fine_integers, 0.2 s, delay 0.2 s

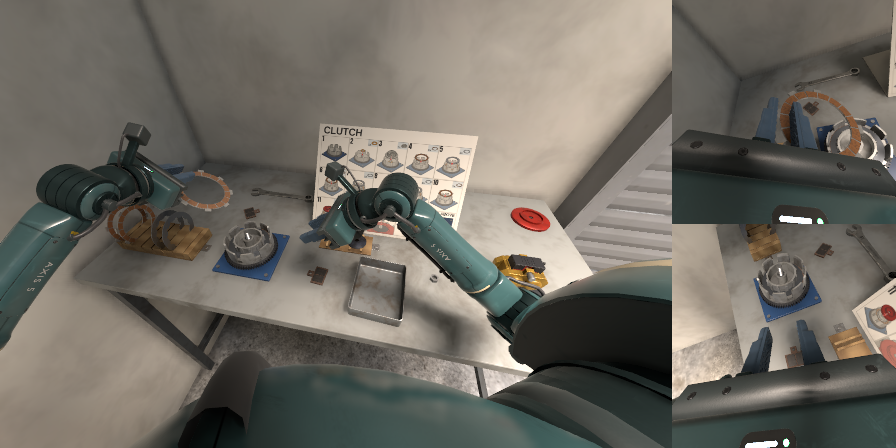R 464 -96 166, 50 58 -65, 76 -65 1, 33. L 643 136 251, 84 -35 -42, -54 -66 -52, 17. Base. Head -19 44. Camera 107 -27 534, 68 -24 -69, -33 -94 0
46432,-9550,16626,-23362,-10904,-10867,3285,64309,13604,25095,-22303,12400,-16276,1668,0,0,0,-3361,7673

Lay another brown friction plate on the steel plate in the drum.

46437,-9553,16620,-23362,-10902,-10869,3285,61949,9823,18761,-25204,9938,-17925,14,4,3,1,-3349,7657
